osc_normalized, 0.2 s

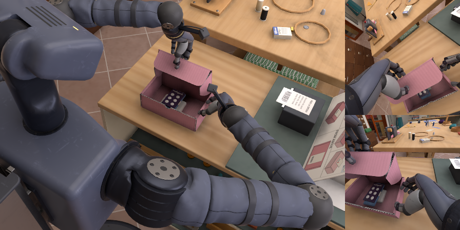R 531 -119 883, -1 65 -76, 100 -6 -6, 39, tips 17 20 124, 21 75 125, 4 74 125, -13 75 122, -27 77 109. L 576 9 987, -23 0 -97, -97 -4 23, 30, tips 15 -25 124, 21 -68 125, 4 -72 125, -12 -67 122, -27 -69 109. Base. Camera -186 -395 1800, 54 30 -78, 52 -86 3

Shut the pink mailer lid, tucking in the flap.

[0.000, 0.000, 0.000, 0.000, 0.000, 0.000, 0.17, -0.006, 0.000, 0.002, 0.000, 0.000, 0.000, 0.000, 0.000, 0.000, 0.000, 0.000, 0.000, 0.000, 0.000, 0.000, -0.124, -0.006, -0.070, 0.007, -0.317, 0.000, 0.45, 0.000, 0.000, 0.000, 0.000, 0.000, 0.000, 0.000, 0.000, 0.000, 0.000, 0.000, 0.000, 0.000, 0.000, 0.000, 0.000, 0.000, 0.000]
